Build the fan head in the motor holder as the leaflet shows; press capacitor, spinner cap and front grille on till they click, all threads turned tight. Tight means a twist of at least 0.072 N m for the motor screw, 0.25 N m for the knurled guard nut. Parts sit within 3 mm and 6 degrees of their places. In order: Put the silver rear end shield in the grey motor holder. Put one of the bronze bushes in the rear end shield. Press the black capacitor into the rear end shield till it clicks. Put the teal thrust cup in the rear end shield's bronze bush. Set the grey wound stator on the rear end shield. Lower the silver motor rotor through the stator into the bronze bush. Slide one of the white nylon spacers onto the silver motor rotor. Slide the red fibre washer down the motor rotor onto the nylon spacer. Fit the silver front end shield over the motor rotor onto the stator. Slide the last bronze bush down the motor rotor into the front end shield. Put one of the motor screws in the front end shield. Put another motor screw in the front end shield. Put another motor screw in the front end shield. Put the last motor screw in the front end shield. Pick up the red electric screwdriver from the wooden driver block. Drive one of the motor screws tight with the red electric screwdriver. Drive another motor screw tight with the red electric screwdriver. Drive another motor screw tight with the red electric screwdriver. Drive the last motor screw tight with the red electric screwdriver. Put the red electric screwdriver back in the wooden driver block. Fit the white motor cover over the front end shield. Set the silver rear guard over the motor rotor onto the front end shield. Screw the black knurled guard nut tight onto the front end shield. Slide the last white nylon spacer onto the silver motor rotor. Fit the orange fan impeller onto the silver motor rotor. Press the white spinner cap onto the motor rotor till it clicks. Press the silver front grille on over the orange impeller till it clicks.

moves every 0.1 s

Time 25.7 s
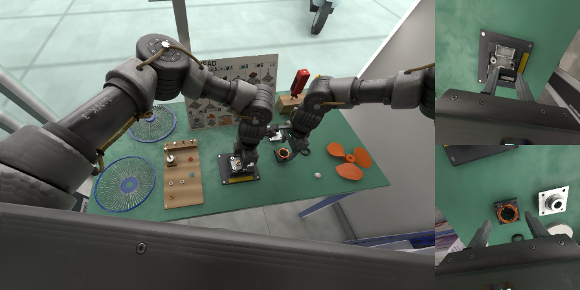C558 R574662342500600500484500599072e613556313 L530658328500600499515499401035e476560331

L522501513
L512502507
L505503503
L502504501
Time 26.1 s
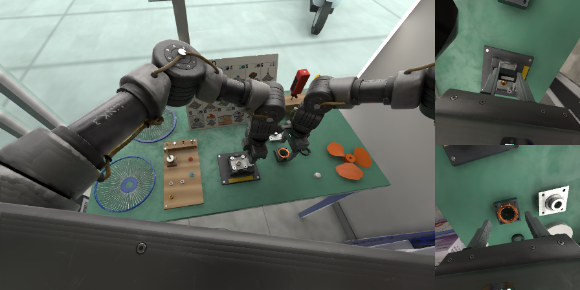C558 R574662342500600500484500599072e613556313 L536658332500600500515500401035e482561328

L500505500
hold
hold
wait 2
L500500500
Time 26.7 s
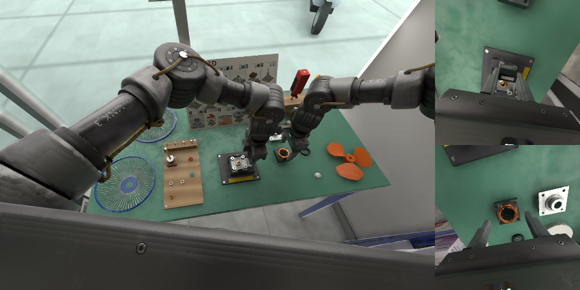C558 R574662342500600500484500599072e613556313 L536660332500600500515500401035e482562328

hold
L500500500
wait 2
L500501500
L500502500
L500505500
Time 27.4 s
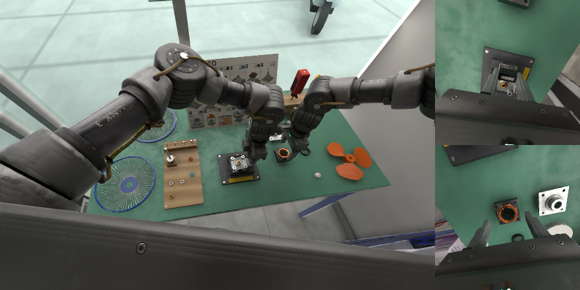C558 R574662342500600500484500599072e613556313 L536660332500600500515500401035e482563327

L500507500
L500509499
L500509500
L500508500e503502498
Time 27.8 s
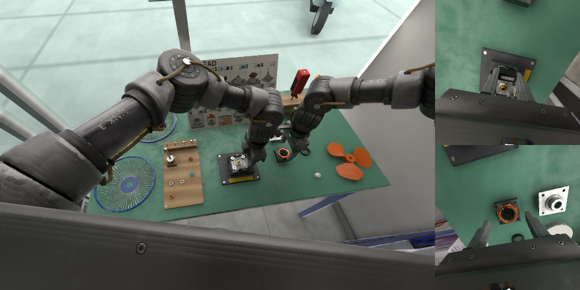C558 R574662342500600500484500599072e613556313 L536664332500600500515500401035e483565327

L500507500
L500509500
L500510500
L499510500
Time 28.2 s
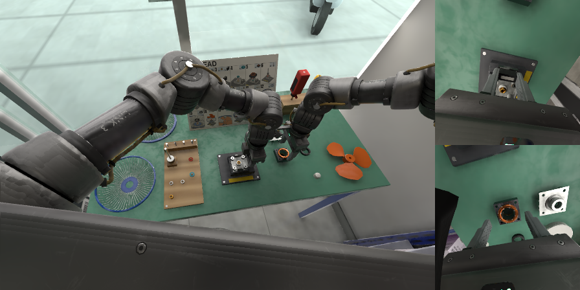C558 R574663343500600500484500599072e613557314 L537666332500600500515500401035e484566327

L499509500
hold
hold
L500506500
L500504500
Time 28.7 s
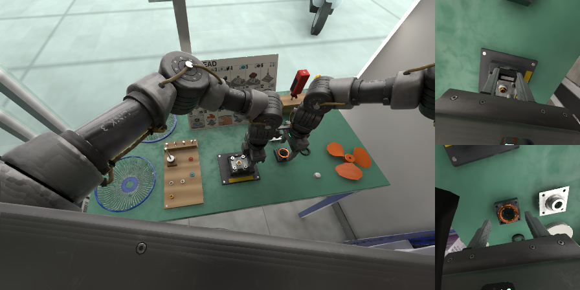C558 R574662343500600500484500599072e613557314 L537666332500600500515500401035e484566327

L500502500
L500499500
hold
hold
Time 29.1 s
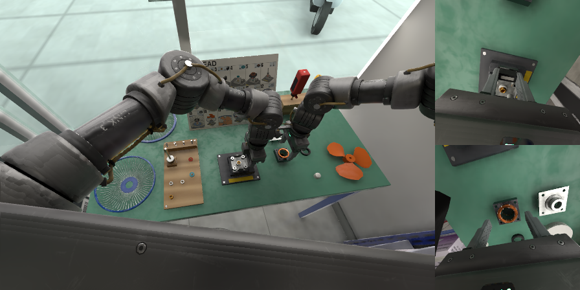C558 R574662342500600500484500599072e613556313 L536665332500600500515500401035e483566326

hold
L499499500500500500511
hold
hold
hold
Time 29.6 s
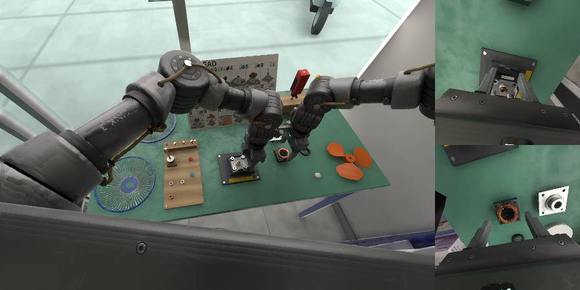C558 R574662342500600500484500599072e613556313 L536665332500600500515500401046e483566326

L500497500
L500492500
L500487500
L500484500
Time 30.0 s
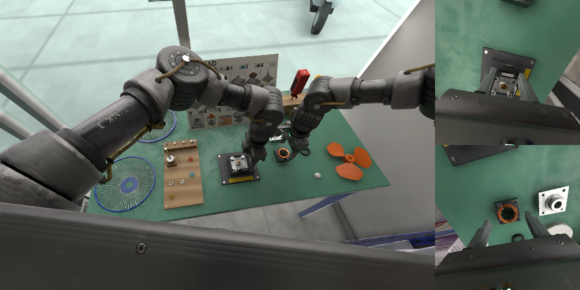C558 R574663342500600500484500599072e613556313 L536661332500600500515500401046e483564327

L498486499500500500489
L493493498
L485498497
L476500495
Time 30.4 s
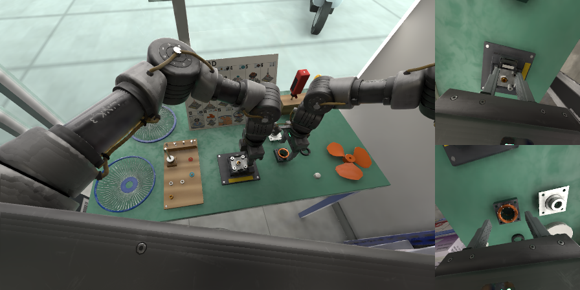C558 R574663342500600500484500599072e613556313 L532659331500600500515500401035e479561329

L467500494
L460500492e464496514
L456500491e462495513
L453501490
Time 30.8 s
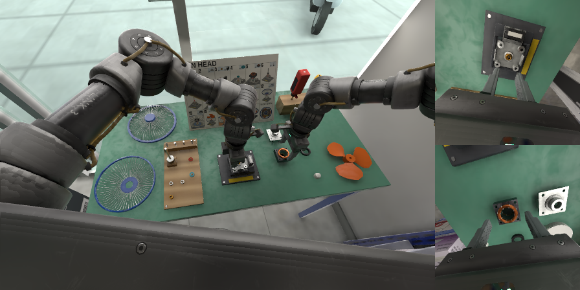C558 R574662342500600500484500599072e613556313 L515659327500600500515500401035e465560334

L453502491
L453504491
L453504491
L452504490e460500503
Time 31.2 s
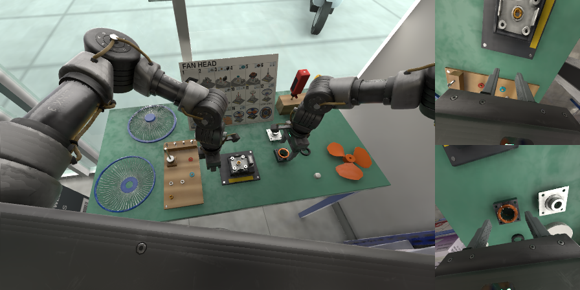C558 R574662342500600500484500599072e613556313 L496660324500600500515500401035e447561338

L455504490e462500501
L460504491e465499500
L467504493e471503498
L475504495e478503498
